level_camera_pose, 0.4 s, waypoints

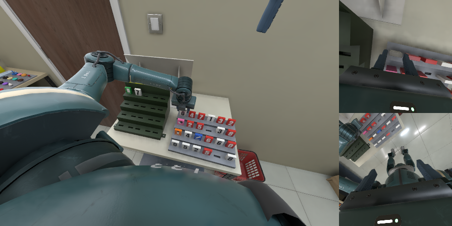R 158 20 126, 0 100 0, 80 0 -60, 110. L 77 450 443, 9 94 32, 96 0 -27, 43. Base. Head 37 47. Camera 559, 0 73 68, 100 0 0
R539505281500600500580500440110 L519612361509594532596500473043 B500500500 E500500

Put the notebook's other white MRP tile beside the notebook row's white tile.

L519612361510595531596499473000 E499499
